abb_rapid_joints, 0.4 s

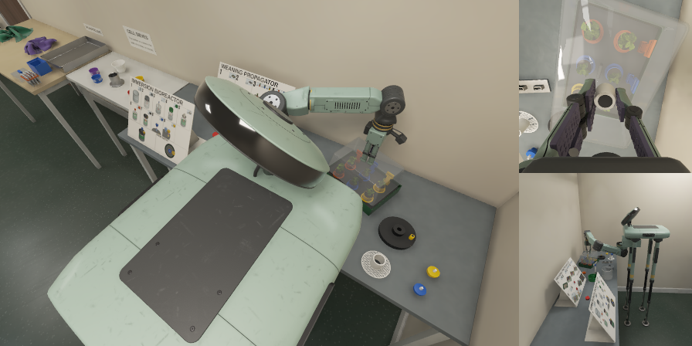R joints -45 112 75 108 64 96 25, 648 -110 975, 0 0 -100, 100 -5 0, 27. Torso joints 605. Base. Camera -123 -196 1736, 49 39 -78, 57 -82 -5
MoveAbsJ [-44.8,112.2,75.2,108.4,64.2,96.0,25.0], vmax, fine, tool0;
g_MoveTo 26.7;
Set_torso [604.9];
Set_base [0.0,0.0,0.0];

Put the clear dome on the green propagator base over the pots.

MoveAbsJ [-44.9,111.0,76.7,109.9,65.8,94.5,24.4], vmax, fine, tool0;
g_MoveTo 0.1;
Set_base [0.0,0.2,0.0];
